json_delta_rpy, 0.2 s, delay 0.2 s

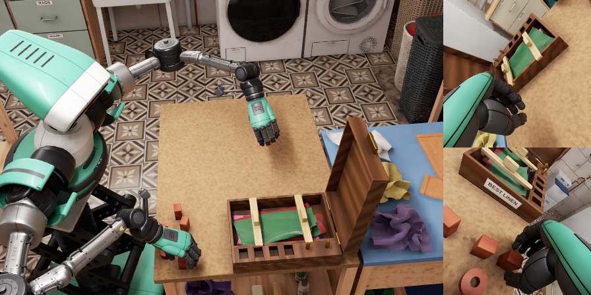R 429 -186 46, 1 -1 -100, 98 18 1, 38, tips 15 21 124, 21 73 125, 4 73 125, -13 73 122, -28 76 109. L 608 213 142, 25 2 -97, -29 96 -6, 4, tips 15 -38 125, 21 -56 125, 4 -56 125, -12 -57 121, -27 -59 109. Base. Camera 716 -871 1171, -16 70 -70, 98 18 -4

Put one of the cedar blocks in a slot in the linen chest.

{"right": {"grip": 0.28, "thumb": {"thumb_x": 0.0, "thumb_y": 2.0, "thumb_z": 0.0}, "index": {"index_x": 0.0, "index_y": -2.0, "index_z": 0.0}, "middle": {"middle_x": 0.0, "middle_y": -2.0, "middle_z": 0.0}, "ring": {"ring_x": 0.0, "ring_y": -3.0, "ring_z": 0.0}, "little": {"little_x": 0.0, "little_y": -2.0, "little_z": 0.0}}}
